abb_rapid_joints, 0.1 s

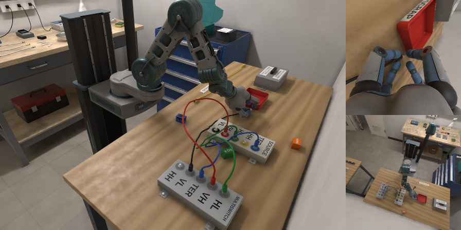R joints 0 -13 26 133 -37 -13 -2, 576 288 27, 34 69 -64, 83 9 54, 26, tips 0 -22 157, 23 0 157, 0 23 157, -22 0 158. Torso joints 583. Base. Camera 817 -604 583, -49 64 -58, 78 62 2
MoveAbsJ [0.0,-13.4,25.9,132.7,-37.0,-12.9,-2.2], vmax, fine, tool0;
g_MoveTo 26.5;
Set_thumb [0.0,-22.1,157.4];
Set_index [23.5,0.0,157.3];
Set_middle [0.0,23.4,157.3];
Set_ring [-22.3,0.0,157.6];
Set_torso [583.3];
Set_base [0.0,0.0,0.0];

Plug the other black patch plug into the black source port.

MoveAbsJ [0.0,-13.5,26.7,132.5,-37.1,-13.3,-2.5], vmax, fine, tool0;
g_MoveTo 18.3;
Set_thumb [0.0,-17.1,157.4];
Set_index [18.4,0.0,157.3];
Set_middle [0.0,18.4,157.3];
Set_ring [-17.3,0.0,157.6];
